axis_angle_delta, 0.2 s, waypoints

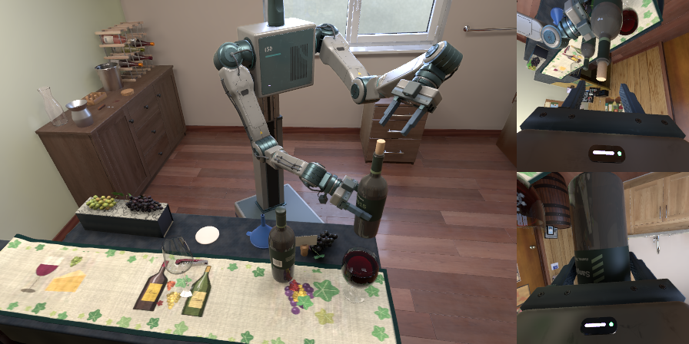R 797 -67 235, 80 52 -31, -54 84 0, 83. L 788 -29 510, 8 -70 -71, 99 12 0, 60. Camera 1319 -657 923, -75 31 -59, 42 90 -7

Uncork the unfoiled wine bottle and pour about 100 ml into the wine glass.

right position: -0.2 0.0 0.4; rotation: 0.48 -0.88 0.02 0.4; gripper: 7.3
left position: 0.0 -2.9 -3.0; rotation: 0.67 0.31 0.67 0.6
